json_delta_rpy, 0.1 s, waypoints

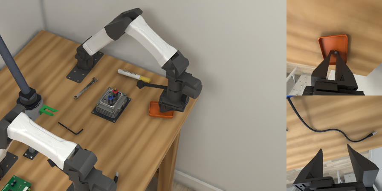R 397 -294 115, -2 5 -100, 9 100 5, 75. L 449 232 16, 3 -2 -100, -6 100 -2, 18. Camera 875 -861 1435, -28 59 -76, 89 45 3

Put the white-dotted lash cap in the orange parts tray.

{"right": {"position": {"x": 0.0, "y": 0.3, "z": 0.0}}, "left": {"position": {"x": -6.7, "y": 2.2, "z": 10.0}, "grip": 0.27}}
